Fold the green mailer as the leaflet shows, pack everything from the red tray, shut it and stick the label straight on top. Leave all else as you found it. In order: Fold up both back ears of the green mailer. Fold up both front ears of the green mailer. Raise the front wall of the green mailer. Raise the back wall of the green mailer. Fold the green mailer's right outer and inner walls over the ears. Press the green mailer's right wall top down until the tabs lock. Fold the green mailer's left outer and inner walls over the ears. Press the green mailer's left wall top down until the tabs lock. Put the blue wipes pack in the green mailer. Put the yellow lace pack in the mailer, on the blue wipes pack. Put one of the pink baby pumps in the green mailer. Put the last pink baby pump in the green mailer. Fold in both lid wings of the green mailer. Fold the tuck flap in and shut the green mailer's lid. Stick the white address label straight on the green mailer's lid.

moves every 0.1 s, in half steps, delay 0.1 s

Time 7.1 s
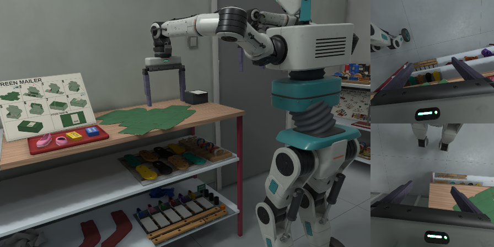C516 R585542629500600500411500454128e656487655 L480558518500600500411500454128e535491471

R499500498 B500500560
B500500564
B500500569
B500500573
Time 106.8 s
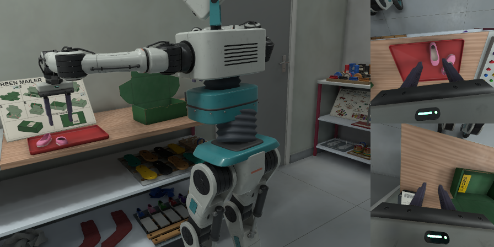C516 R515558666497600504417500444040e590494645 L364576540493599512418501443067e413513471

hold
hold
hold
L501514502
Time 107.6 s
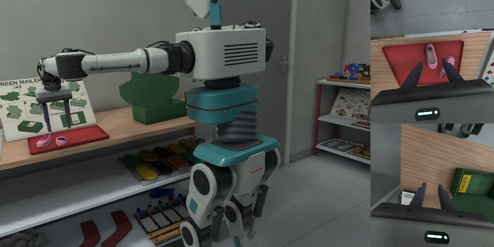C516 R515558666497600504417500444040e590494645 L362585539492599512418500443067e413514471

L497552503e497506508
L498544501e495506504
L500536500
L500526500
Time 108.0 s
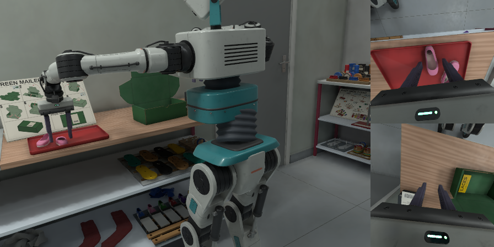C516 R515558666497600504417500444040e590494645 L362596540492599511417499444067e412515474

L500518500
hold
L500502500
L500500500500500500497
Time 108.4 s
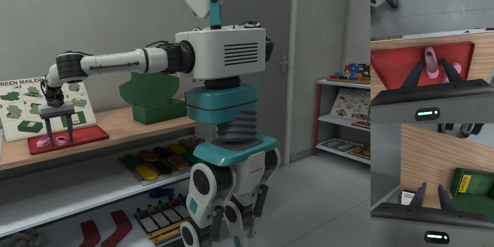C516 R515558666497600504417500444040e590493645 L362599540492599511417499444067e412516474

hold
hold
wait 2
L500500500500500500497
hold
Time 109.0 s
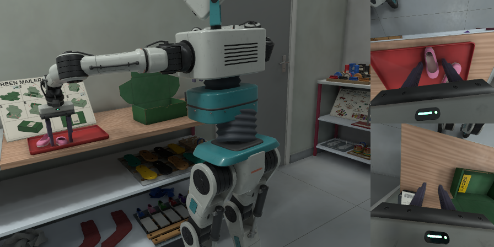C516 R515558666497600504417500444040e590493645 L362599540492599511417499444061e412516474

L500500500500500500497
hold
L500500500500500500497
hold
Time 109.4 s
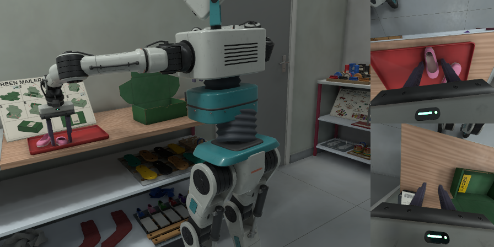C516 R515558666497600504417500444040e590493645 L362599540492599511417499444055e412516474

L500500500500500500497
hold
L500500500500500500497
hold
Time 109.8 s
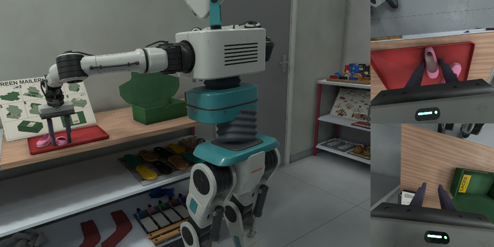C516 R515558666497600504417500444040e590493645 L362599540492599511417499444049e412516474

L500500500500500500497
hold
L500500500500500500497
hold
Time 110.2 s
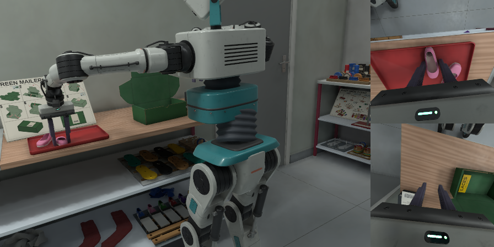C516 R515558666497600504417500444040e590493645 L362599540492599511417499444043e412516474

L500500500500500500497
hold
L500500500500500500497
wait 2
L500500500500500500497
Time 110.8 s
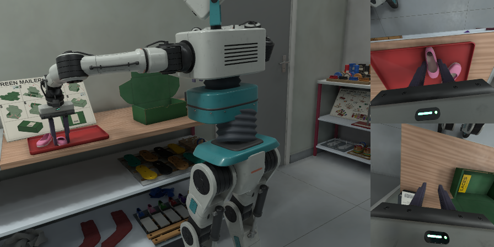C516 R515558666497600504417500444040e590493645 L362599540492599511417499444038e412516474

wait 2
L500494500500500500497
L500486500
L500468500
L500450500
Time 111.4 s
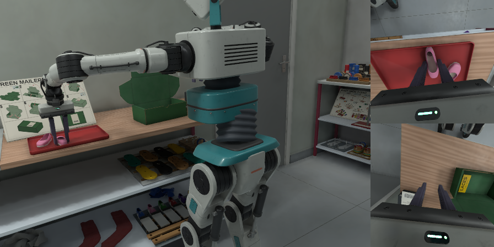C516 R515558666497600504417500444040e590493645 L362598540492599511417499444036e412515474

L500436500500500500497
L500432500
L500446500
L500464500
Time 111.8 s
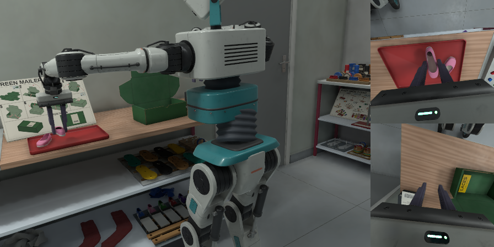C516 R515558666497600504417500444040e590493645 L362585540492599511417499444035e413514473

L500484500
hold
L500500500
hold
L503500501
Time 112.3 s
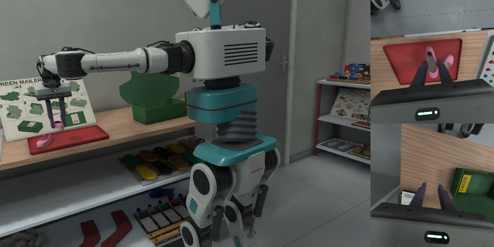C516 R515558666497600504417500444040e590493645 L362580540492599511417499444035e413513473

L511498511
L525496524
L547492546
L563488563500498500500
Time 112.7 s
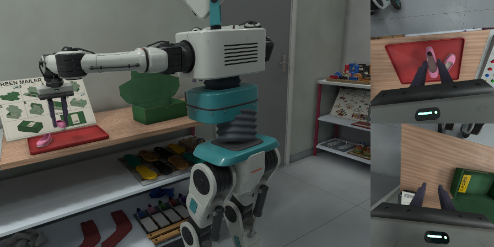C516 R515558666497600504417500444040e590493645 L364580542492599511417499444035e413513473

L573486574e491490530
L577486577e488488535
L579486576e488488539
L579486576e487488548
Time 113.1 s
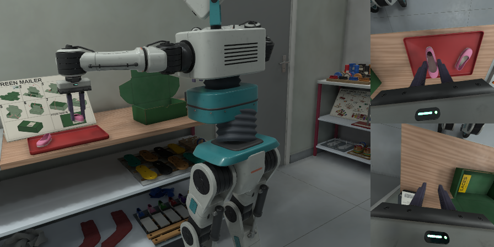C516 R515558666497600504417500444040e590493645 L379577557491599511418499443035e411511479

L579486578
L579486578
L579486578
L579486578
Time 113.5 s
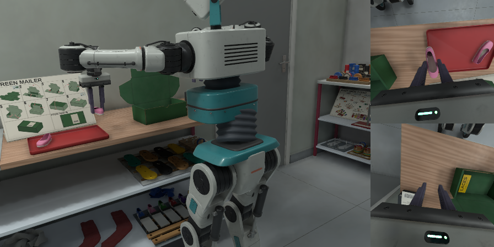C516 R515558666497600504417500444040e590493645 L397574574491599511418499443035e408509491

L579486576e500482578
L579488576502498499500e505478580
L579492578
L581496577
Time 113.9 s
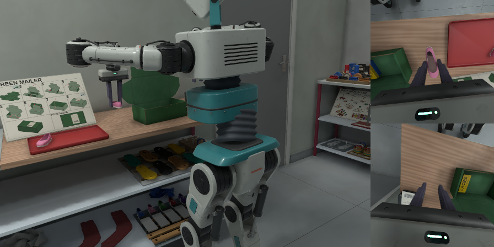C516 R515558666497600504417500444040e590493645 L414571590491599511418499443035e408505509

L581502575
L581504575
L582504574e535492590
L582504574
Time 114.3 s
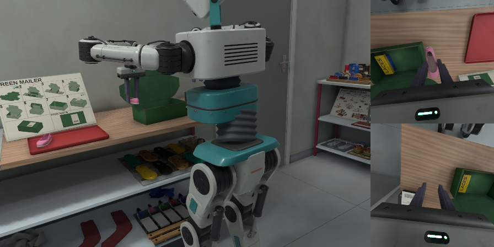C516 R515558666497600504417500444040e590493645 L432571607491599511418499442035e413505529

L582504574
L580508573
L576520570
L567538563e553516567
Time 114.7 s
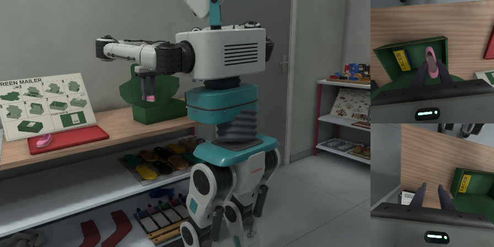C516 R515558666497600504417500444040e590494645 L450572623491599511418499442035e423504548

L544566545e538530545
L521588524e522544528
L506588510e509544511
L500570506e504532505
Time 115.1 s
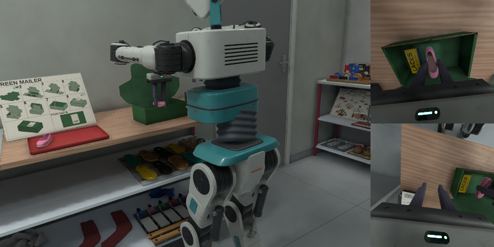C516 R515558666497600504417500444040e590494645 L461586632491599510418499442035e432511559

L501550502
L500536500
L499524498
L500514500500500500517
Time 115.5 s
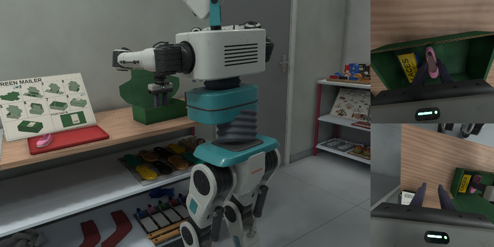C516 R515558666497600504417500444040e590494645 L461598633491599511418499442035e433517560

L500506500
hold
hold
hold
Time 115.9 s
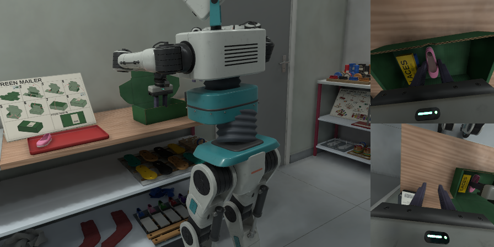C516 R515558666497600504417500444040e590494645 L461599633491599511418499442047e434518560

hold
L500498500
L500484500
L500466500
L500438496
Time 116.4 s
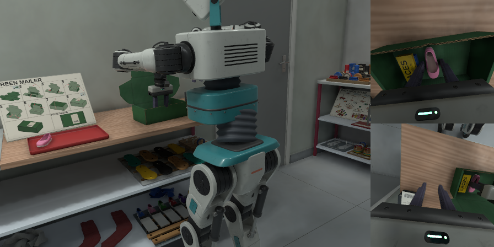C516 R515558666497600504417500444040e590494645 L461598633491599511418499442052e433517560

L500412489
L497400482e487442484
L488404470500502500500
L461434451498504501500
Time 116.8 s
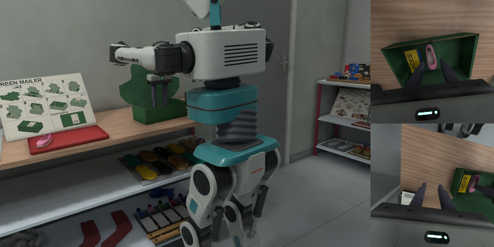C516 R515558666497600504417500444040e590494645 L461581631491599512418500442052e431508557

L433468437498504501500
L419488429498506501500
L418494426498506501500
L418496426498506501500e454498413
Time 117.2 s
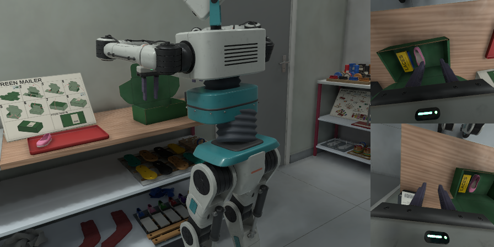C516 R515558666497600504417500444040e590494645 L448572619491599512416499445052e420504544

L418496428498506501500e462494412
L418496428498506501500
L418498428498506501516
L415496431499506503500
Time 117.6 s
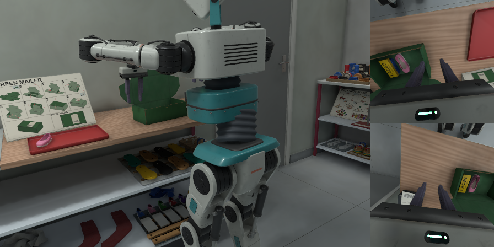C516 R515558666497600504417500444040e590494645 L430571603491599512414498449052e411504524

L412500432497508503500
L409504436497510503500
L408506438496510502500e497504434
L408508440499510503500
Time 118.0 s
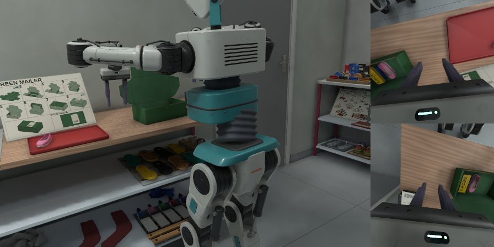C516 R515558666497600504417500444040e590494645 L411571588490599512411497455068e408507506

L408506440499510503500
L408506438499510503500
L407506441499510503500
L408506440497510503500
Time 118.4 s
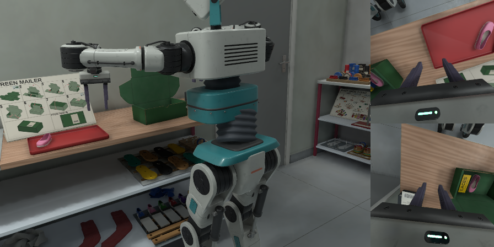C516 R515558666497600504417500444040e590494645 L391572575490599512408496462068e408509493

L408506440497510503500
L408506438500510504500e505502474
L408506438500510504500e503500481
L408506440499510503500e501500493
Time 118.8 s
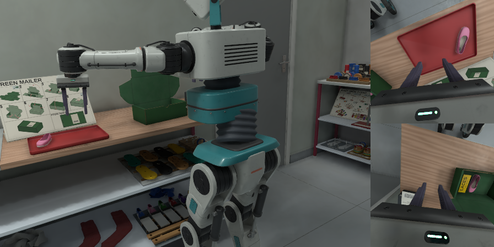C516 R515558666497600504417500444040e590493645 L371573562490599512405494469068e409510486

L409506442499510503500
L412506443500510504500
L418506447498510505500
L438504460
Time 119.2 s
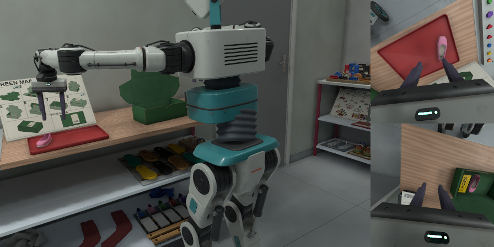C516 R515558666497600504417500444040e590493645 L351575549489599512403493477068e409511486

L462502477499504503500
L483500490
hold
hold
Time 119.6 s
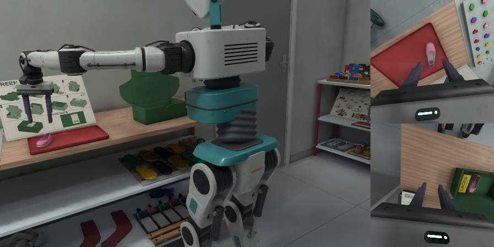C516 R515558666497600504417500444040e590493645 L341575543489599512402491480068e408511489

hold
L499514503500504500500
L498530505500508500500
L497550508500512500500
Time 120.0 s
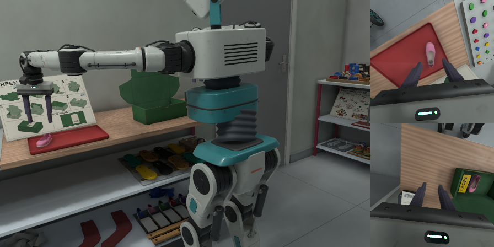C516 R515558666497600504417500444040e590493645 L341576543488599512402491481068e408512489

L495564509500514500500
L496564506500512500500
L497554503e499510509
L498544501
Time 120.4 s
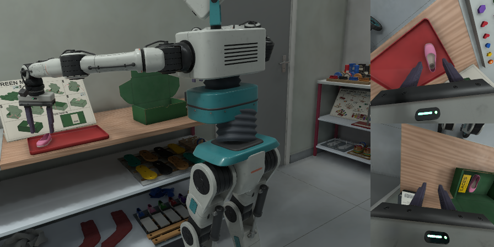C516 R515558666497600504417500444040e590493645 L341589545490599513401491490068e408516492

L498534501
L500528500
L500518500
hold
